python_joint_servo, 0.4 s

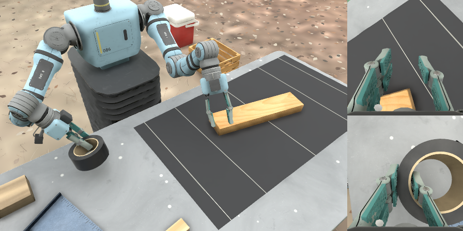R joints 37 44 103 81 -112 -52, 420 -284 88, 22 50 -84, 97 -19 15, 21. L joints 62 -8 76 2 -99 -27, 630 118 138, 61 -17 -77, -49 -85 -20, 45. Torso joints 162. Camera 1080 -362 772, -61 39 -69, 56 83 -2
right.servo_j([0.652, 0.775, 1.798, 1.413, -1.953, -0.916])
right.gripper.move(0.021)
left.servo_j([1.075, -0.148, 1.333, 0.032, -1.733, -0.469])
left.gripper.move(0.045)
torso.move(0.162)

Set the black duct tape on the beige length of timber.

right.servo_j([0.726, 0.415, 1.800, 1.049, -1.959, -0.972])
right.gripper.move(0.000)
left.servo_j([1.128, -0.143, 1.235, 0.177, -1.701, -0.695])
